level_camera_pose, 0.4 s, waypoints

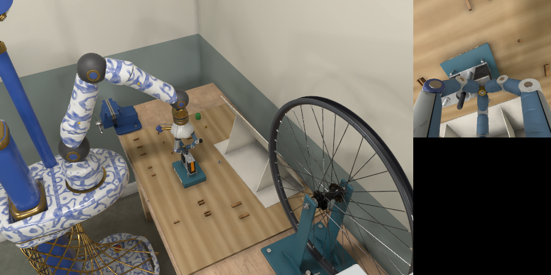R -136 1010 1081, -1 100 0, 47 0 88, 12, tips 0 -14 132, 13 6 132, -11 8 132. Base. Camera 1140, -3 66 75, 100 4 0
R466752520499600500547500588012t500500500i500500500m500500500 B500500500

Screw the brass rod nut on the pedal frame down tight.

R466753520499600500502500600013i501500500
